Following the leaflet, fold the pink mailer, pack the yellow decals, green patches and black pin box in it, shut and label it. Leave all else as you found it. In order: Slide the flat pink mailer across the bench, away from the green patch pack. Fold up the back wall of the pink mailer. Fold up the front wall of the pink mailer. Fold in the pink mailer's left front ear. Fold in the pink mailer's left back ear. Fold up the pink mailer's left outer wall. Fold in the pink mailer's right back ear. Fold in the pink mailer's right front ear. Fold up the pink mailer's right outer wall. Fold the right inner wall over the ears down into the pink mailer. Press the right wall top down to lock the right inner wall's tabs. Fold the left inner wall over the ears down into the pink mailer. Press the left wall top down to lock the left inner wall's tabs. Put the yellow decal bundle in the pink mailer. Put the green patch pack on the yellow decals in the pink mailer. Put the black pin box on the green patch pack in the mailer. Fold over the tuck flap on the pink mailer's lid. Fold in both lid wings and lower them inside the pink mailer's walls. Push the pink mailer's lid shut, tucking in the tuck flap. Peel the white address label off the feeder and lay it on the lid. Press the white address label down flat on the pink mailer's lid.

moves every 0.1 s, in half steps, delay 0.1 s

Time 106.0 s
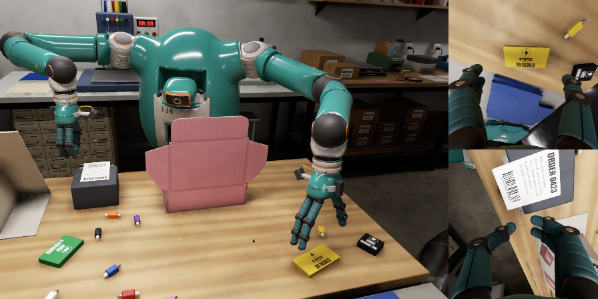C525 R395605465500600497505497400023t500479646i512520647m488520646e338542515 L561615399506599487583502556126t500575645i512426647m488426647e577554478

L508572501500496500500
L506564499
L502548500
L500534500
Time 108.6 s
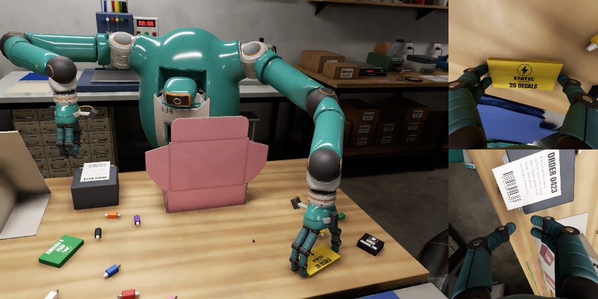C525 R395605465500600497505497400023t500479646i512520647m488520646e338542515 L562635399507599488582502558113t500568645i512436646m488439646e574564478

Li500507501m500506501
Lt500499501i500507501m500501501
hold
Li500507501
Lm500499500
Li500506500
hold
Lt500495501i500502501m500501500
Lt500491501i500505501m500504500
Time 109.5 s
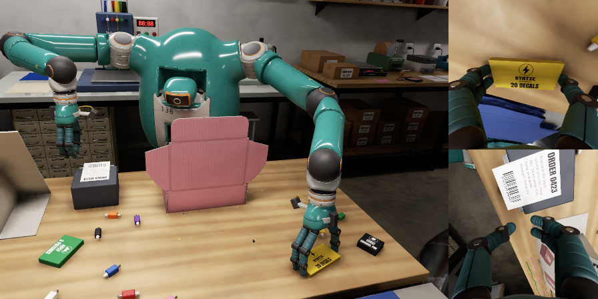C525 R395605465500600497505497400023t500479646i512520647m488520646e338542515 L562635399506599487582502558108t500567645i512442646m488441647e574564478

Lt500487502i500508502m500507501
Li500510502
Lt500488502i500511502m500508501
Li500511501
hold
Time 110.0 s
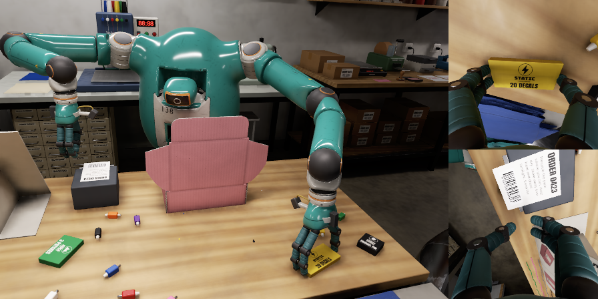C525 R395605465500600497505497400023t500479646i512520647m488520646e338542515 L562634399506599487582502558106t500564646i512442646m488442647e575564478

hold
R504502484498492502500t500497500i500503500m500503500 L500478502
R511504465498482502500t500496500i500504500m500504500 L500448502
R515506448496474502500t500495500i500505500m500505500 L496416504
R518508438496468504500 L490404517e527448512
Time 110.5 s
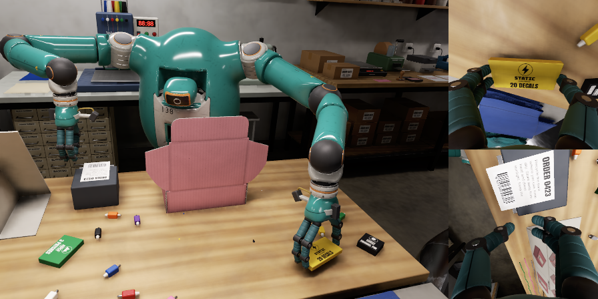C525 R396605460499600496514497401029t500476646i512523647m488522647e340543513 L562627399506599487582502558105t500564646i512442646m488442647e576561478

R520510432496462504500t500495500i500505500m500505500 L481402536500502500500
R521510428494462505500 L474410549500506502500
R521510428494462505500t500495500i500505500m500505500 L471414555500506502500
R521510428495462507500 L469414555502506500500
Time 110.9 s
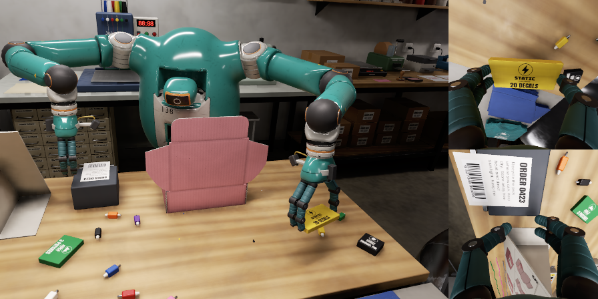C525 R400607447498600493537494407038t500472646i512527647m488527647e347547502 L558609406506599487583502556105t500564646i512442646m488442647e584551483

R519510428495462507500t500495500i500505500m500505500 L467412555502506500500
R519510428494462505500t500497500 L469412555502506502500
R521510426494460505500t500495500i500506500m500506500 L469412557502506502500
R521510428494460505500i500504500m500504500 L469414557502506502500
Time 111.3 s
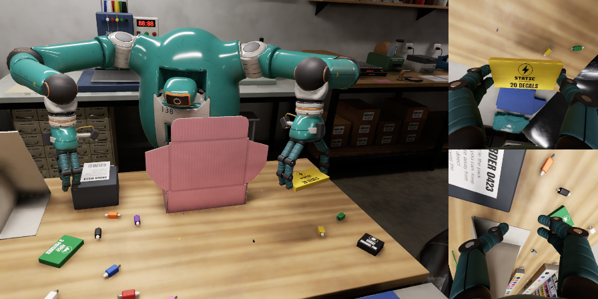C525 R405609429497599488565493424048t500467646i512532647m488532647e356550493 L551588420506599487586502552105t500564646i512442646m488442647e589542488

R521510428494462505500t500494500i500506500m500506500 L469414555500506502500e507458515
R519510428494462505500t500496500i500503500m500503500 L467414557500506502500e505458514
R519508428492462505500t500494500i500506500m500506500 L464420562502506500500e501462510
R520510430494462505500t500496500i500504500m500504500 L458430566502506500500e499462508
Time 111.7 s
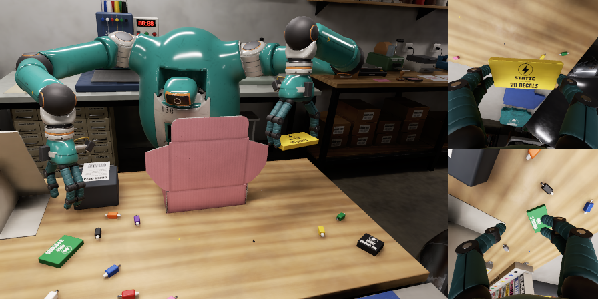C525 R409611415497599484582493443058t500462646i512537647m488537647e366551485 L545571431505599486588503548105t500564646i512442646m488442647e591534492

R520508432494464505500t500495500i500506500m500506500 L451438573500506502500e499460510
R517510442494468505500 L445454579502506502500e499460512
R512506457496476504500t500495500i500505500m500506500 L441470584502506502500e495464509
R507500469496484502500i500504500m500504500 L436480584502506500500
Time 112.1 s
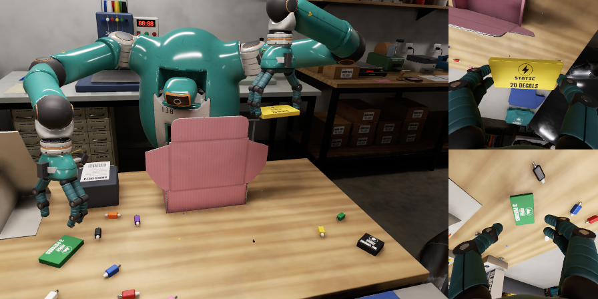C525 R413613400499598480595495469070t500456646i512543647m488543647e378553478 L534557449504599486590502543105t500564646i512442646m488442647e591525494

R505506487 L431502581502508500500
L427518575502508502500
L425540559502508502500
L427564541502508502500
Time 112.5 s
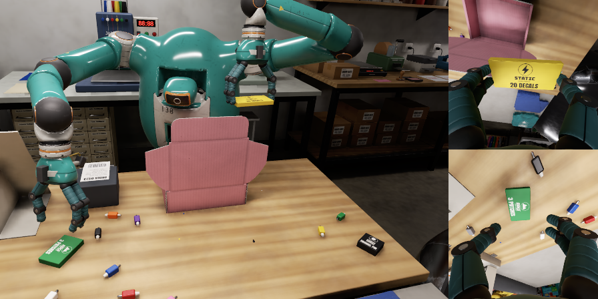C525 R414614397499598479596495474076t500453646i512546647m488546647e383553477 L519558465504599485592502539105t500564646i512442646m488442647e587522491

L438582520502506502500
L444590505502506502500
L447594497500506500500
L449596495500506500500e458550458
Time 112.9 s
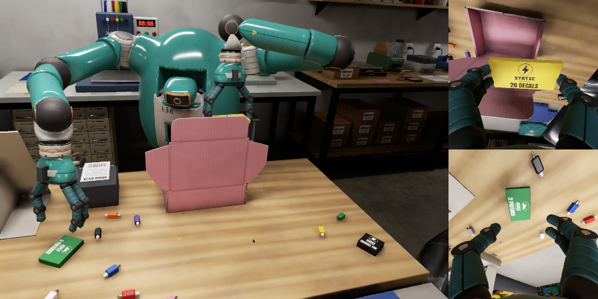C525 R414614397499598479596495474076t500453646i512546647m488546647e383553477 L506576469503599486594502534105t500564646i512442646m488442647e579528481

L449596495500506500500e458552462
L449596495500506502500
L451594494498506502500
L455594496498506500500
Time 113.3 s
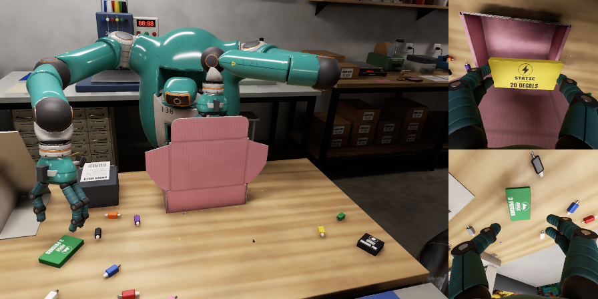C525 R414613397499598479596495474076t500453646i512546647m488546647e383553477 L495597468502599486595502530105t500564646i512442646m488442647e569540472

R500500500500498500500 L467590495500506500500
L483586494
R500500500 L495582492
L501578494
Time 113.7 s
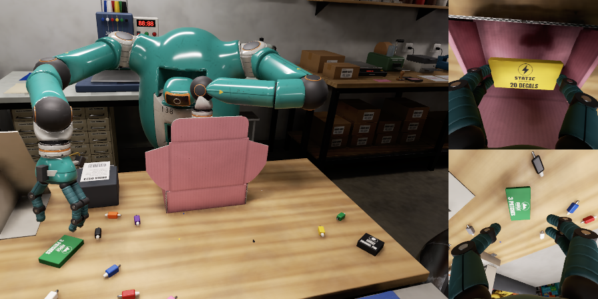C525 R414613397499598479597495474076t500453646i512546647m488546647e383553477 L489616467502599487596502527105t500564646i512442646m488442647e562553469

L503570494
L502558496
L500544498
L500530498t500491501i500508501m500506501
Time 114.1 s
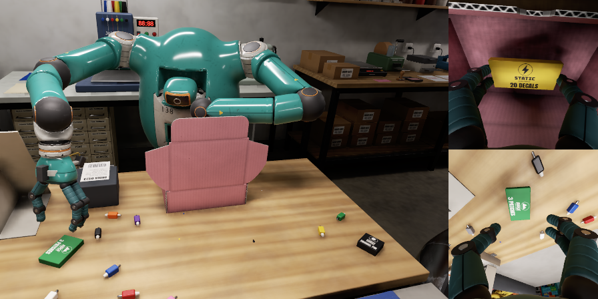C525 R414613397499598479597495474076t500453646i512546647m488546647e382553477 L489631466502599487596502527105t500564646i512442646m488442647e562563470

L502516500t500497500i500503500m500502500
Lt500501500i500499500m500499500
Lt500502500i500498500m500498500
Lt500503500i500497500m500497500
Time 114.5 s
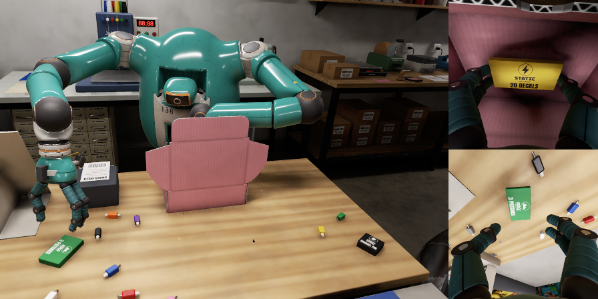C525 R414613397499598479597495474076t500453646i512546647m488546647e383553477 L489633465502599486596502527108t500566645i512441646m488441647e562565471

Lt500504500i500496500m500496500
Lt500506501i500488500m500490500
hold
Lt500504501i500493501
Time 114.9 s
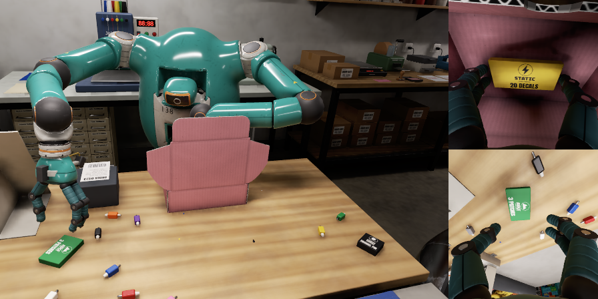C525 R414614397499598479597495474076t500453646i512546647m488546647e383553477 L489633466502599487596502527121t500571646i512432646m488433647e562565471

Lt500505499i500499500m500498500
hold
Li500501500
Lt500501499
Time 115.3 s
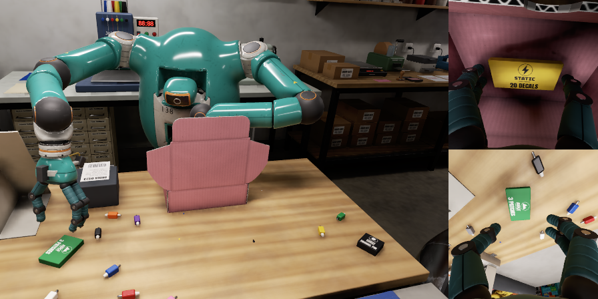C525 R414614397499598479597495474076t500453646i512546647m488546647e383553477 L489633466502599487596502527126t500575645i512429647m488429647e562565471

hold
hold
Lt500499500
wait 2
R498522500 L498474500t500499500
R494544501500502500500 L498444502t500498501
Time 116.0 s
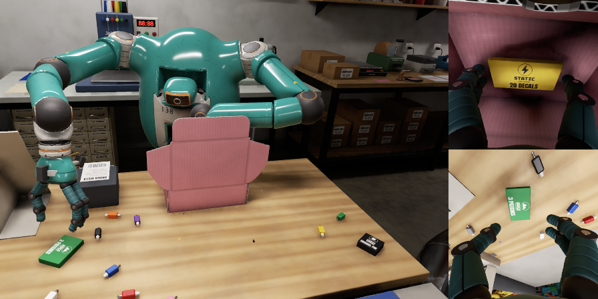C525 R414614397499598478597495474076t500453646i512546647m488546647e382553477 L489633466502599487596502527126t500575645i512429646m488429647e562565471

R492564501 L498418502t500497501e501446490
R494570499 L500402504
R496566500 L511396509502506500500
R498550500 L523400514506514499500
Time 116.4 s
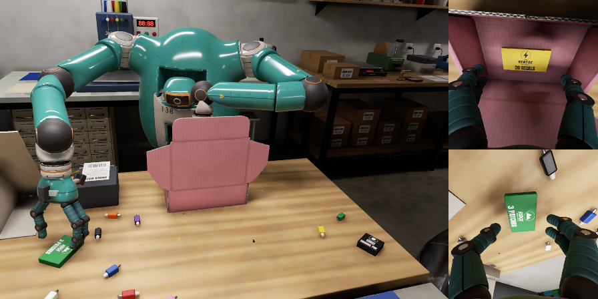C525 R413626397499598479596495474076t500453646i512546647m488546647e384559477 L489617466501599486596502527126t500573645i512429646m488429647e563555469

R500534500 L536402515508520499500
R500524500 L542404518510522499500
L544406520510524499500
R500508500 L544406518510524499500
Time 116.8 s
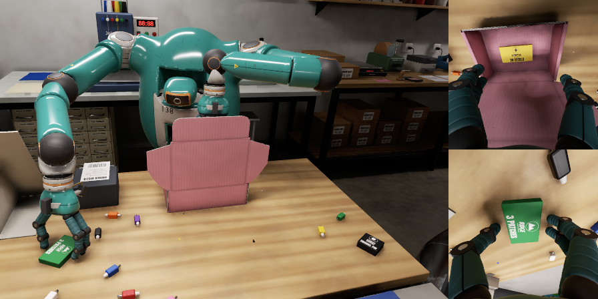C525 R413634397499598479596495474076t500453646i512546647m488546647e386563478 L496596470500600491599501514126t500572646i512429646m488429647e570541473

L542408516510522499500
L540412514510522499500
L531430511508518499500
L521454508506512497500
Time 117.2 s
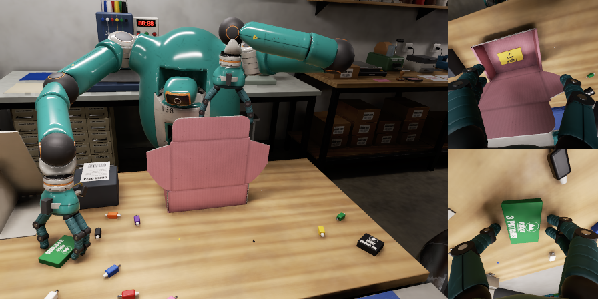C525 R413634397498598479596496474076t500452646i512546647m488546647e386563477 L506574474499600498600501495126t500572646i512429646m488429647e579530480

L510476503
L502492500
hold
hold
hold
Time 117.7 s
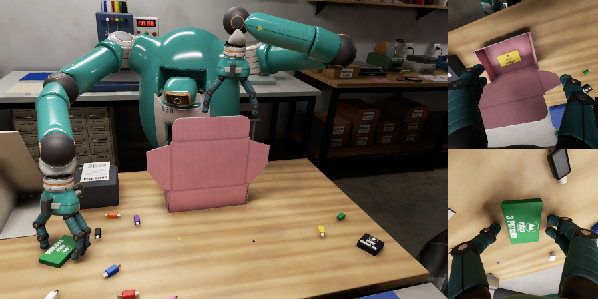C525 R413634397498598479596496474077t500452645i512546647m488546647e386563477 L508570475500600500600500491126t500572646i512429646m488429647e581527482

hold
L500500496
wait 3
R500504500
R500502500t500505500i500496500m500496500
R500500500i500495500m500495500
hold
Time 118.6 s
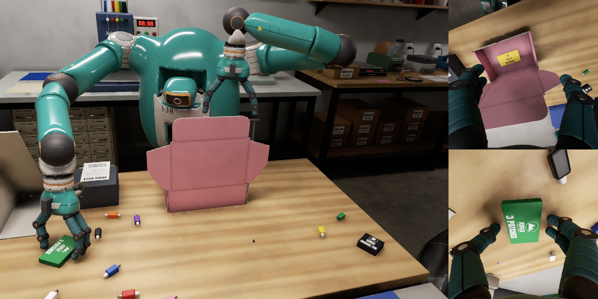C525 R413634397498598479596496474076t500453645i512546647m488546647e386563477 L508570475500600500600500491126t500572646i512429646m488429647e581528482

Rt500505500i500495500m500495500
Rt500505500i500495500m500495500
Rt500505500i500495500m500495500 L500500500
Rt500505500i500495500m500495500
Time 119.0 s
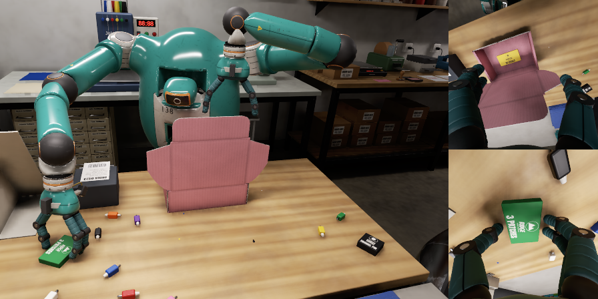C525 R413633397499598479596496474066t500457645i512541647m488540647e386563478 L508570475500600500600500491126t500572646i512429646m488429647e581527482

Rt500505500i500495500m500495500
Rt500505500i500495500m500495500
Rt500505500i500495500m500495500
Rt500501500i500495500m500495500
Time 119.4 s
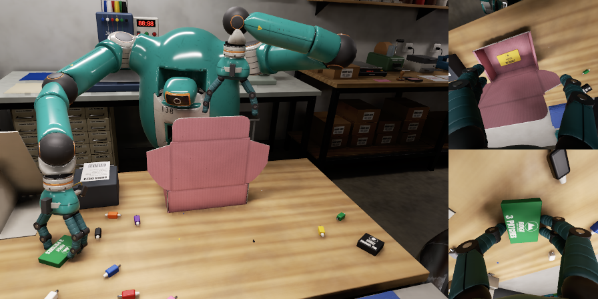C525 R413633397499598479596495474053t500464646i512534647m488534647e386563478 L508570475500600500600500491126t500572646i512429646m488429647e581527482

Rt500501500i500499500m500499500
Rt500505499i500497499m500497499
Rt500509498i500495499m500495499
Rt500510498i500494499m500494499
Rt500510498i500494499m500493499
Ri500493499
Rt500509499
hold
R500498500
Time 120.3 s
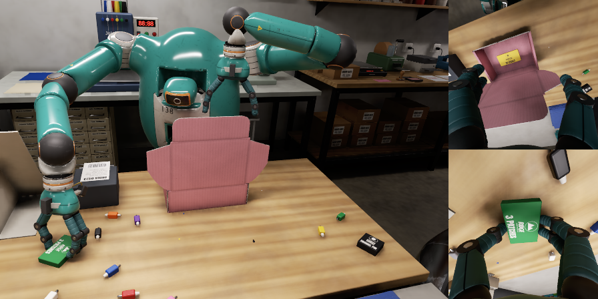C525 R413633397499598479596495474050t500465645i512533646m488533647e386563478 L508570475500600500600500491126t500572646i512429646m488429647e581527482

R500478500e494482497
R500452502
R501430514502500500500
R503422532504498500500
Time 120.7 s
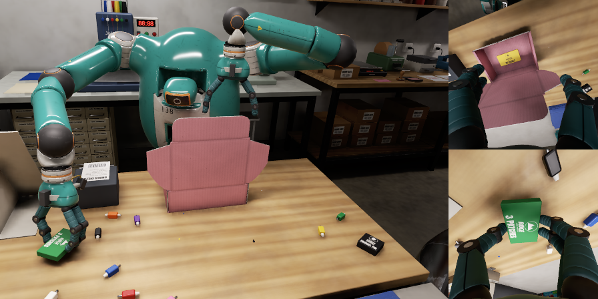C525 R413627397499598479596495474050t500465645i512533646m488533647e384560477 L508570475500600500600500491126t500572646i512429646m488429647e581527482

R503432558506496499500
R503446578508494501500
R504454590510492501500e438470530
R506456590510492499500e444468529
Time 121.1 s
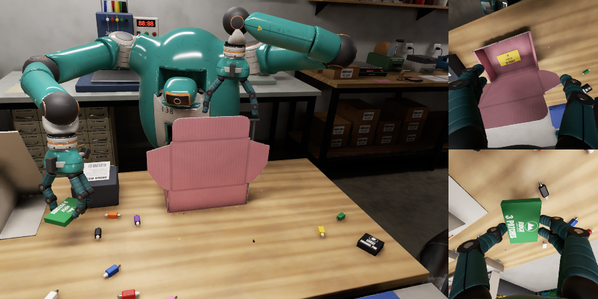C525 R414613411499598483597497477050t500465645i512533646m488533647e373553481 L508570475500600500600500491126t500572646i512429646m488429647e581527482

R506456590510492499500
R507458592510492501500
R507456592510494501500
R506456590510494499500
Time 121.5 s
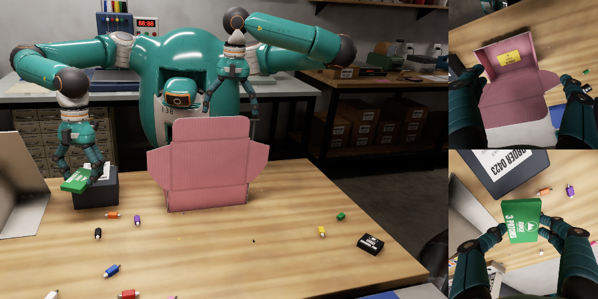C525 R415603431499599489598499483050t500465645i512533646m488533647e361547488 L508570475500600500600500491126t500572646i512429646m488429647e581528482

R506456590510492499500
R506456590512492499500
R508458588512494499500
R508460582510494501500e482470522
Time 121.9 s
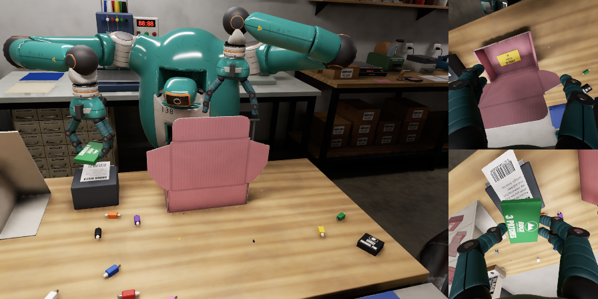C525 R416595448500600494599499487050t500465645i512533646m488533647e354542494 L508570475500600500600500491126t500572646i512429646m488429647e581528482

R506468564508494501500
R504476544506496499500
R502490524
hold
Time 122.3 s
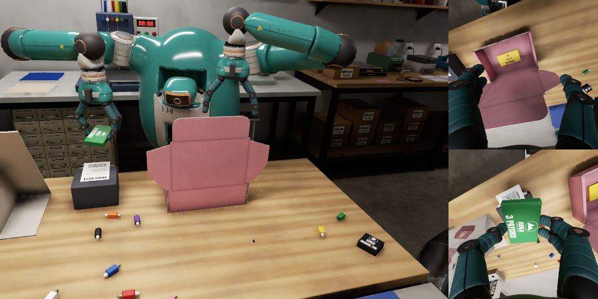C525 R417588462500600499600500491050t500465645i512533646m488533647e351537498 L508570475500600500600500491126t500572646i512429646m488429647e581527482

hold
hold
B499502500
B498506500
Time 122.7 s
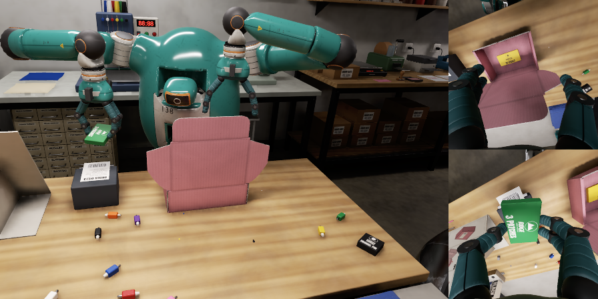C525 R417587463500600500600500491050t500465645i512533646m488533647e351536498 L508570475500600500600500491126t500572646i512429646m488429647e581527482

B495512501
B493519501
L504500502 B491525501
B489530501
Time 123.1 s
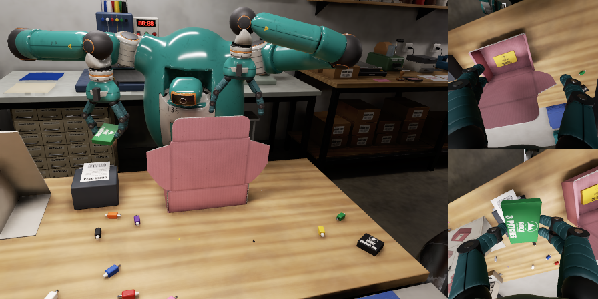C525 R423587465500600500600500491050t500465645i512533646m488533647e356536499 L514570476501600500600499491126t500572646i512429646m488429647e586527484

B487533501
B487534501
B487534501
B488534501
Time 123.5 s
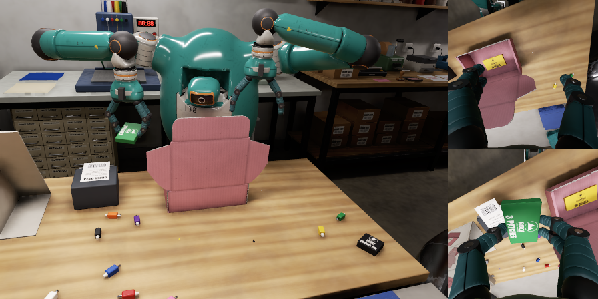C525 R439587469500600500600500492050t500465645i512533646m488533647e370536503 L530570481500600500600500492126t500572646i512429646m488429647e600527488

B488532501
B489528501
B491523501
B494517501
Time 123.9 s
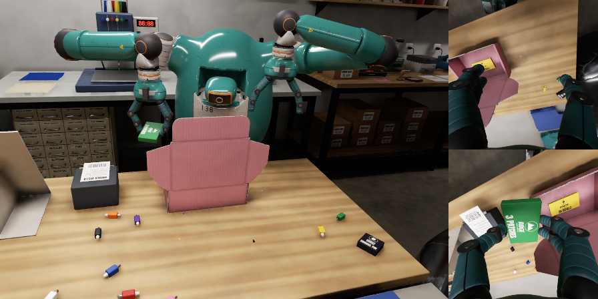C525 R453587473500600500600500492050t500465645i512533646m488533647e385536506 L544570485500600500600500492126t500572646i512429646m488429647e614527493

B496511500
B498505500
hold
hold
